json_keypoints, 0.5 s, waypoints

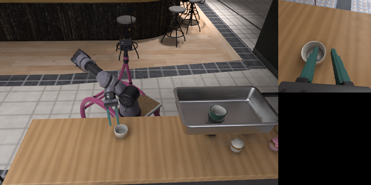R 424 -424 79, 60 -41 -68, -60 -80 -5, 32. Camera 1077 -945 973, -52 58 -63, 74 67 1
{"arm": {"points": [351.8, -375.0, 161.5, 439.8, -403.2, 80.7, 408.8, -444.9, 78.2]}}

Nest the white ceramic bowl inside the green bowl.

{"arm": {"points": [365.7, -385.4, 114.5, 453.7, -413.6, 33.6, 422.7, -455.3, 31.1]}}
